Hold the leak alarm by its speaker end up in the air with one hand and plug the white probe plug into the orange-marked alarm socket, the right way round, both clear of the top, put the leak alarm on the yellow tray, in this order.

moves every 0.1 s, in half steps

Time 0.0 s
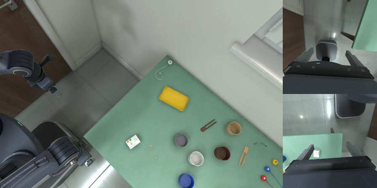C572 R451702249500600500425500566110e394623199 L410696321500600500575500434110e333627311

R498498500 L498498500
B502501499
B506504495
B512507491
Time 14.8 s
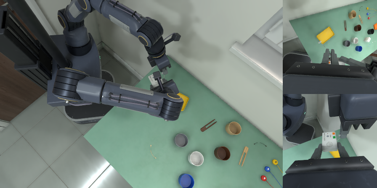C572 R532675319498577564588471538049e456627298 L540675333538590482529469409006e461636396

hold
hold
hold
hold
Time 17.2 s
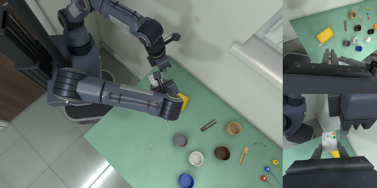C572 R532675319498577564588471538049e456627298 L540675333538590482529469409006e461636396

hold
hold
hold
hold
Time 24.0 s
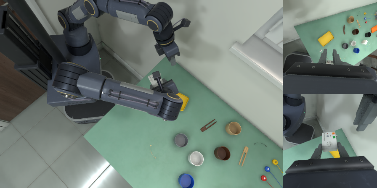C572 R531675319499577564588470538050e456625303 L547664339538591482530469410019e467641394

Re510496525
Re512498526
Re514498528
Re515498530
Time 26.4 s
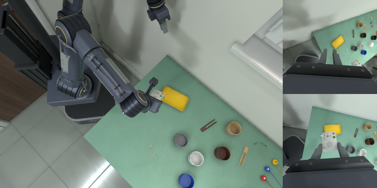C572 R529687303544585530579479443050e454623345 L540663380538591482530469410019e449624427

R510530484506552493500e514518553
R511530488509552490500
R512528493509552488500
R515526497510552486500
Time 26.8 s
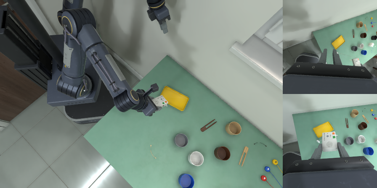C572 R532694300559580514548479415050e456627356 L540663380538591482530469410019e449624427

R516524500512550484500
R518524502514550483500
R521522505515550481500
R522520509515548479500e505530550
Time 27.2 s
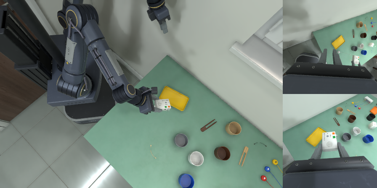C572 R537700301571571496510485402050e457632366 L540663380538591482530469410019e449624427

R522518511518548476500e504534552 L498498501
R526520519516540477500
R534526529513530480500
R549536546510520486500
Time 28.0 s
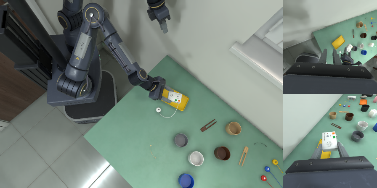C572 R558718318578558478474500404050e465654386 L540663380538591482530469410019e449624427

R543580545
R528568531
R518552521
R510528511
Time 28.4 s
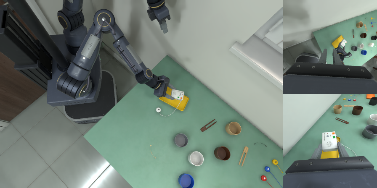C572 R565734326579558478474500404050e471668392 L540663380538591482530469410019e449623427

R503512505
hold
hold
R498496500
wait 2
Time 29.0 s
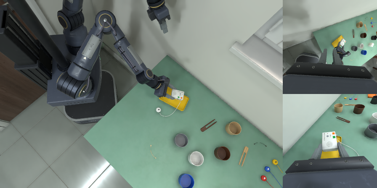C572 R566735327579558479474500403050e472669393 L540663380538591482530469410019e449623427

R500496498 L499500498
hold
R499496498
hold
hold
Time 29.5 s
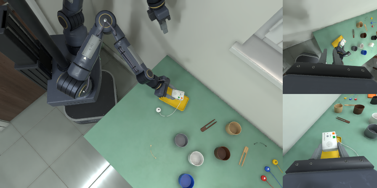C572 R566735326579558479474500403050e472669392 L540664380538591482530469410019e449624427

R499512504500508500500
R498528508500518500500
R498542510500528498500
R498552510500532498500
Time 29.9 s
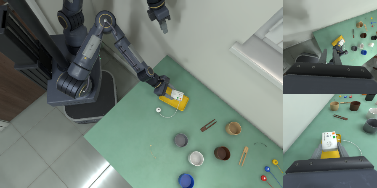C572 R566741328575558469462500408050e471671394 L540664380538591482530469410019e449624427

R499554506498520500500
R497554503500508500500
R498538501
R498518500500500500500
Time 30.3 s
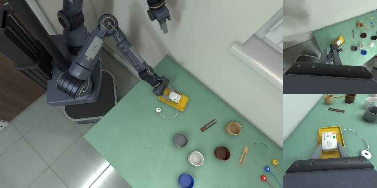C572 R566752329572558462453500412050e472680397 L540664380538591482530469410019e449624427

R498504500
R498500500
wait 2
R498498500
hold
R498500500
hold
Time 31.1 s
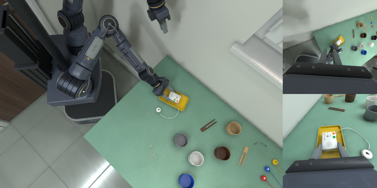C572 R566753329572558462453500412050e473681397 L540664380538591482530469410019e449624427

hold
R498498500500500500512
hold
hold
hold
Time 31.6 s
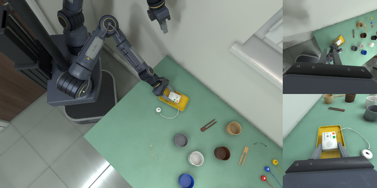C572 R566753329572558462453500412059e472681397 L540664380538591482530469410019e449624427

hold
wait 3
R498498501
R491488504
R482474508
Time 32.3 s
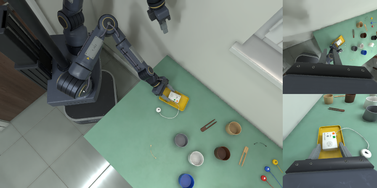C572 R565751329572558462453500412062e472680397 L540664380538591482530469410019e449624427

R472456512
R467442517500500500506
R462426520
R460416521500502500512
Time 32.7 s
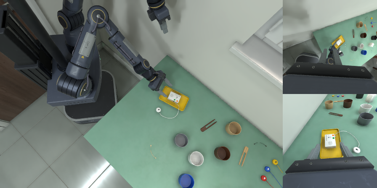C572 R557738333572558462453500412073e463665395 L540664380538591482530469410019e449624427

R460416519
R463422516500500500506
R470434513 L498498500
R479452509
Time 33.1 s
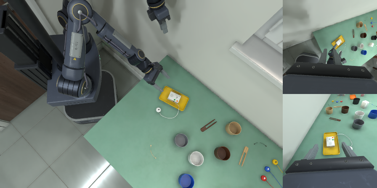C572 R550722337572558462453500412080e450643384 L540663380538591482530469410019e450624427

R488474505
hold
hold
hold
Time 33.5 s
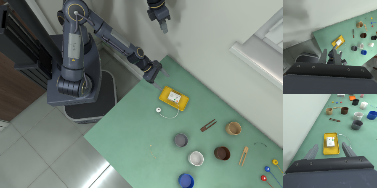C572 R550720337572558461453500412080e448639381 L540663380538591482530469410019e450624427

hold
hold
hold
hold
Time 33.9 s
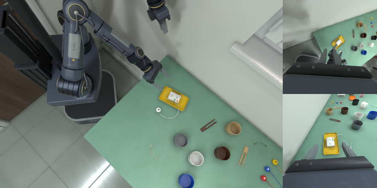C572 R550720337572558461453500412080e448639381 L540663380538591482530469410019e449624427

hold
hold
hold
hold
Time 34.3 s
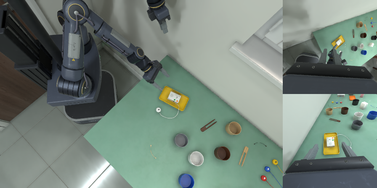C572 R550720337572558461453500412080e448639381 L540663380538591482530469410019e449624427

done
